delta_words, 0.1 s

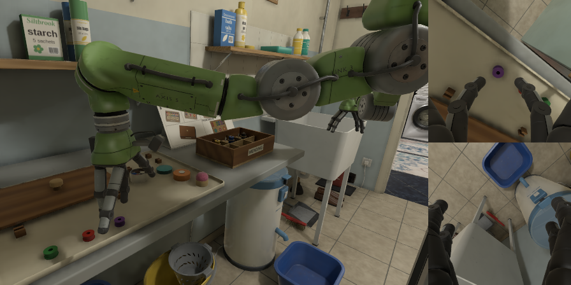R 652 269 1138, 0 100 0, -100 0 -8, 126, tips 18 -74 147, 18 74 147, -18 74 147, -18 -74 147. L -166 269 425, 8 100 -1, -13 0 -99, 126, tips 18 104 128, 18 -103 128, -18 -28 154, -18 31 155. Base. Camera 331, 1 31 95, 100 -5 0

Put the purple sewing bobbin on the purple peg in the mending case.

R right 0 tipaway 0 L down 20 away 2 tipaway 0t500500500i500500500m500500500r500500500 B500500500
